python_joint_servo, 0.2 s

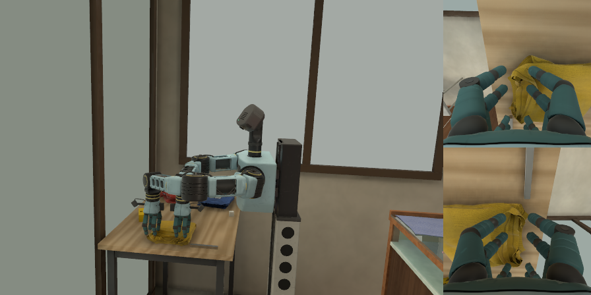R joints 89 -22 -92 65 89 -88 1, 354 199 854, 0 0 -100, 5 100 0, 33, tips 19 -25 131, 19 25 131, -19 25 131, -19 -24 131. L joints 99 46 -104 101 -85 82 -40, 484 193 854, 0 0 -100, -5 -100 0, 34, tips 18 25 131, 19 -25 131, -19 -25 131, -19 25 131. Torso joints 601. Base. Camera 147 1573 1450, 4 -99 -16, -100 -5 4
right.servo_j([1.549, -0.392, -1.597, 1.142, 1.558, -1.544, 0.019])
right.gripper.move(0.033)
right.move_thumb(0.019, -0.025, 0.131)
right.move_index(0.019, 0.025, 0.131)
right.move_middle(-0.019, 0.025, 0.131)
right.move_ring(-0.019, -0.024, 0.131)
left.servo_j([1.733, 0.808, -1.812, 1.756, -1.490, 1.431, -0.691])
left.gripper.move(0.034)
left.move_thumb(0.018, 0.025, 0.131)
left.move_index(0.019, -0.025, 0.131)
left.move_middle(-0.019, -0.025, 0.131)
left.move_ring(-0.019, 0.025, 0.131)
torso.move(0.601)
base.move(0.000, 0.000, 0.000)

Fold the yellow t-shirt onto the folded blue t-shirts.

right.servo_j([1.550, -0.365, -1.595, 1.163, 1.558, -1.546, 0.039])
right.gripper.move(0.034)
right.move_ring(-0.019, -0.025, 0.131)
left.servo_j([1.728, 0.770, -1.806, 1.727, -1.484, 1.432, -0.708])
base.move(0.000, -0.002, 0.016)
